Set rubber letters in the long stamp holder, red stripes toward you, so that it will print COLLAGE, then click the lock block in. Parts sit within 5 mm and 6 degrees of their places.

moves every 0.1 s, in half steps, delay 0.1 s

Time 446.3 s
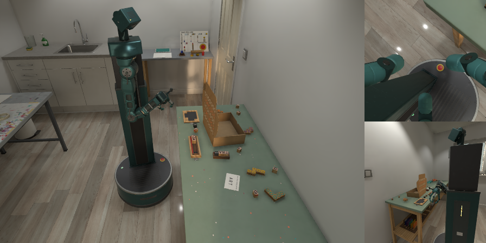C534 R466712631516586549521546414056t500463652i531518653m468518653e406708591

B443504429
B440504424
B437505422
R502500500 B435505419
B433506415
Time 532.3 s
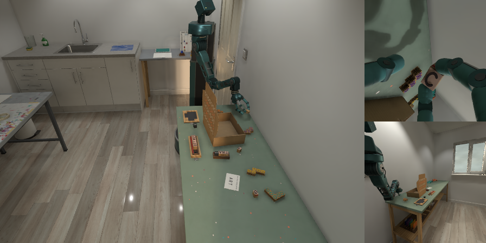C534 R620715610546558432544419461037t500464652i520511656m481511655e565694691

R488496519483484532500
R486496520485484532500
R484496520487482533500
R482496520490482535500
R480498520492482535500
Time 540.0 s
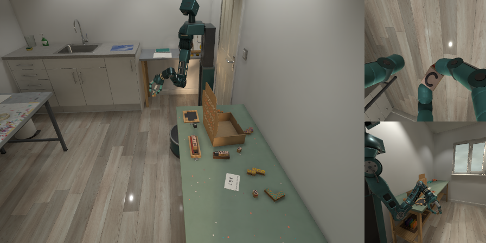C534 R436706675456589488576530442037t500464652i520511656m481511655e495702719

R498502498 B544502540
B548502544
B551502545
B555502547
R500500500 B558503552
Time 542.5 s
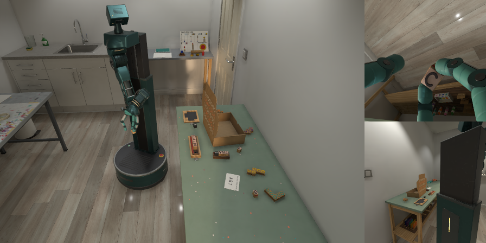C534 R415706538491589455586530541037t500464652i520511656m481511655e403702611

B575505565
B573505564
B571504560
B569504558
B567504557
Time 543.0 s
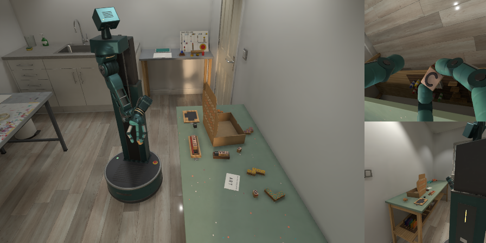C534 R430706510502589454574530561037t500464652i520511656m481511655e402702578

B564504556
B562503552
B559503548
R500500500 B556503546
B553502544
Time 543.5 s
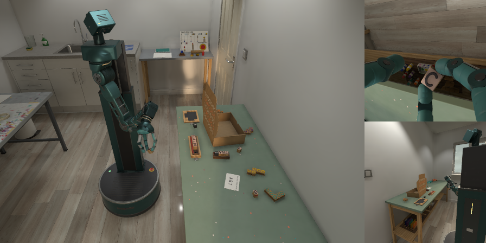C534 R449706489511589455560530574037t500464652i520511656m481511655e407702550

B550502540
B546502538
B542502536
B538501531
B534501527
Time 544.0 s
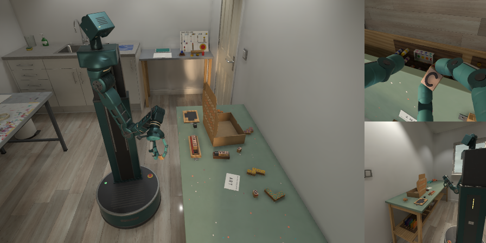C534 R466706477518589458547530583037t500464652i520511656m481511655e415702530

B531501524
B527500521
R498500500 B523500516
B519500514
B514500512
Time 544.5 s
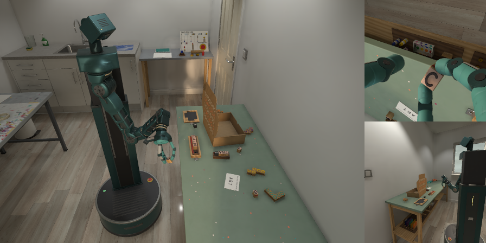C534 R477706470522589460540530587037t500464652i520511656m481511655e421702518

B510500509
B506500506
hold
hold
hold
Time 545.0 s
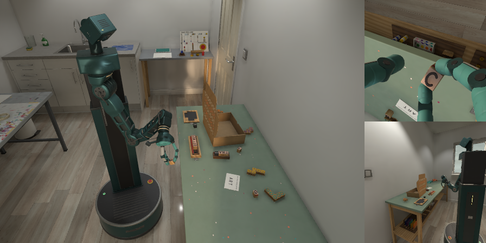C534 R480706467523589460537530588037t500464652i520511656m481511655e423702514

R509498511500498502500 B500500500
R523498524498496502500
R538496540499494506500
R548494553497492508500
R559490566497490510500
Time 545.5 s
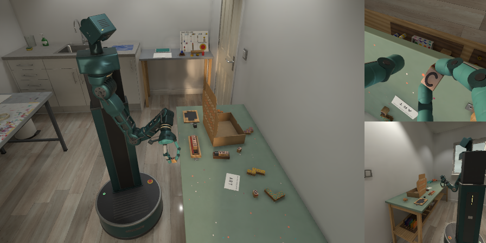C534 R484706472522589460535531588037t500464652i520511656m481511655e426701516

R568490575497488510500
R573490579497486512500
R571492579495486513500
R570494577495486513500
R570498577497486512500
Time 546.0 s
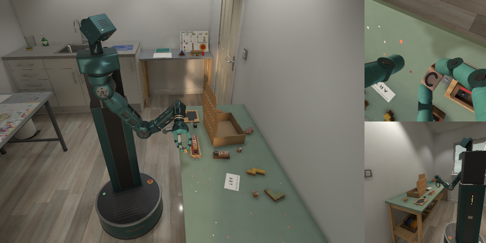C534 R500703490517590459522537590037t500464652i520511656m481511655e439694524

R561506568497488512500
R550514557499490508500
R536518538499492506500
R523518524
R509512509
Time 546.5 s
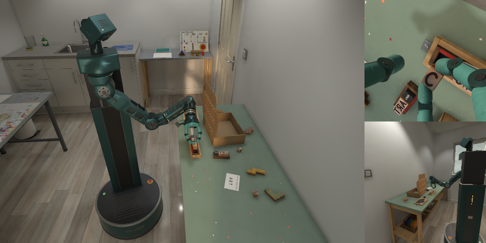C534 R515705506512590457509542590037t500464652i520511656m481511655e450685532

hold
hold
hold
R500512504500496502500
R501524506
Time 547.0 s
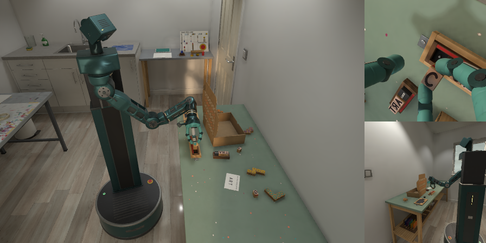C534 R516707507512590458508542591037t500464652i520511656m481511655e450684533

R500530504
R500528502
R500526500
R500526500
R500522500
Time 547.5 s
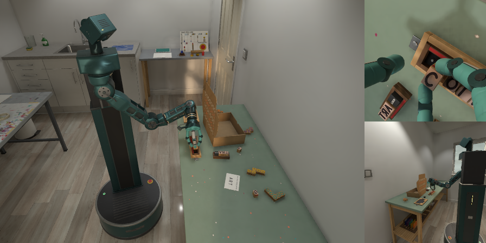C534 R516714508512590458506542591037t500464652i520511656m481511655e449686533

R500516500
R500510500
R498504500
R496502498500498504500
R498500498501498508500
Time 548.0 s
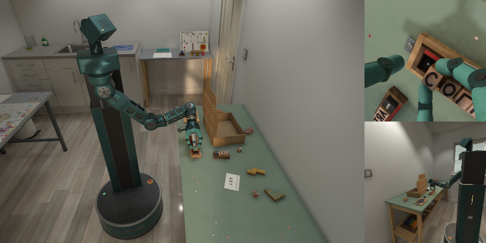C534 R516718508512590458506542591037t500464652i520511656m481511655e448686533

R502502498503500514500
R506502499504500520500
R508504499504500524500
R508506501504500522500
R504506504505500514500
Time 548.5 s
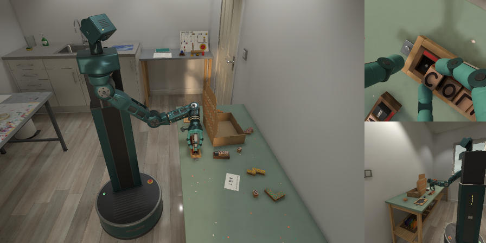C534 R517718508498592460500540592037t500464652i520511656m481511655e453682533

R503506506
R501504506498500500500
R501504508494500499500
hold
hold
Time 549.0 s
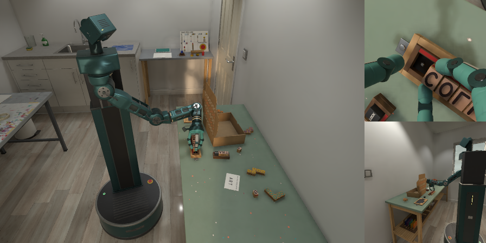C534 R517720510494591460498540592037t500464652i520511656m481511655e456678533

hold
hold
hold
Ri506504500m494503500
Ri506503500m495503499
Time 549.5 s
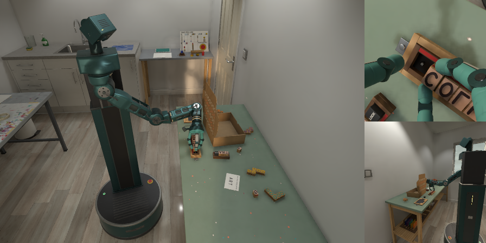C534 R517720510495591460498540592037t500464652i520511656m481511655e456678534

hold
Ri503502499m495503499
Rm497502499
Ri501500498m498501499
Ri500500498m500500499
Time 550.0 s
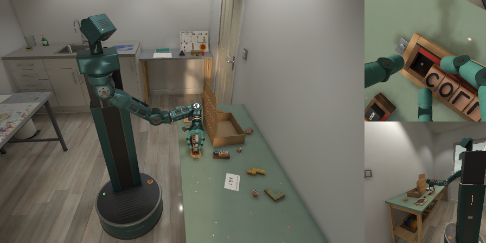C534 R517720510495591460498540592047t500464652i526515654m475515654e456678534

Rm500500499
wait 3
R500488500i506504500m494504500
R500476500498498500500
R500462504498494500500
R499456510500486500500
R500454522500476498500
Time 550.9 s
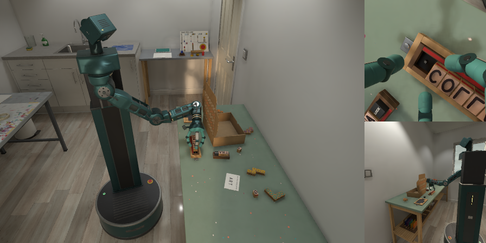C534 R518716510495591459497541591055t500464652i531518653m469518653e456678534

R500460534500466498500
R501470544500462498500
R501478546500460498500
R501484548500460496500
R501488550500462496500
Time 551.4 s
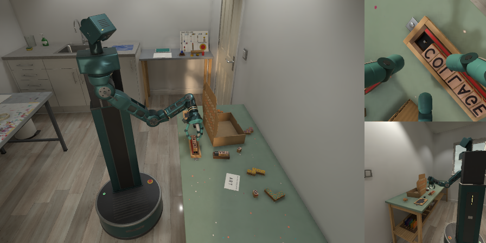C534 R518706519508591460472541587056t500464652i531518653m469518653e450684537

R501492552500462498500
R503494552500462498500
R503496552500462496500
R501500552500460496500
R501500552500460498500
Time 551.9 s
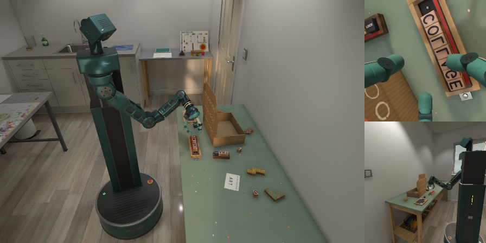C534 R519704532524590465445543572056t500464652i531518653m469518653e442689541

R501500552500462498500
R503502552500462496500
R503504552500462496500
R503504552502460496500
R503506552502460498500
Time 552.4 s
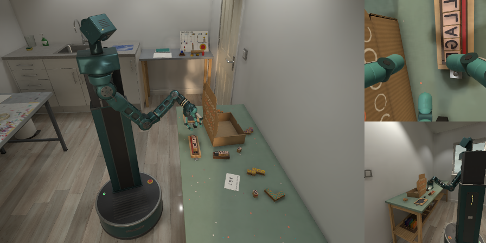C534 R521704546537589475425545549056t500464652i531518653m469518653e435693542

R504506554500460498500
R504508554500462498500
R503508552500462496500
R503512550502462496500
R503512550502460496500
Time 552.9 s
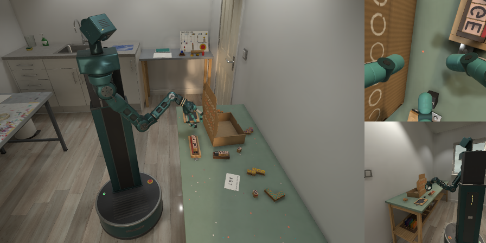C534 R522706560545589489414547520056t500464652i531518653m469518653e431696541

R503512548502462498500
R502514542500466498500
R502514536500470498500
R502512524500478498500
R501510514500486498500
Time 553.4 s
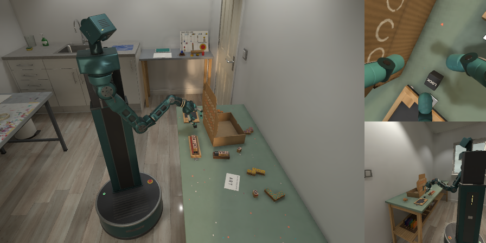C534 R523710572548587504413549492056t500464652i531518653m469518653e428697539

R501506506
R500502502502498500500
hold
hold
R499508514500498500500t500502500i497498499m503498499
